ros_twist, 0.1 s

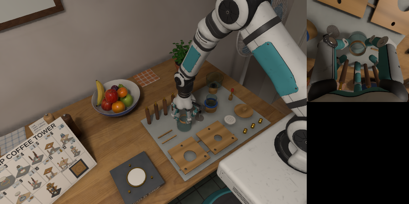R 537 53 109, 0 0 -100, 58 81 0, 68, tips 0 -42 147, 40 -13 147, 24 34 147, -24 34 147, -39 -13 147. Base. Camera -6 464 949, 62 -29 -73, -52 -85 -10

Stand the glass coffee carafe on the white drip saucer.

twist: {linear: {x: 0.001, y: -0.004, z: -0.040}, angular: {x: 0.00, y: 0.00, z: 0.00}}
gripper: {position: 0.068}
thumb: {thumb_x: 0.000, thumb_y: 0.000, thumb_z: 0.000}
index: {index_x: 0.000, index_y: 0.000, index_z: 0.000}
middle: {middle_x: 0.000, middle_y: 0.000, middle_z: 0.000}
ring: {ring_x: 0.000, ring_y: 0.000, ring_z: 0.000}
little: {little_x: 0.000, little_y: 0.000, little_z: 0.000}
cmd_vel: {linear: {x: 0.000, y: 0.000}, angular: {z: 0.00}}
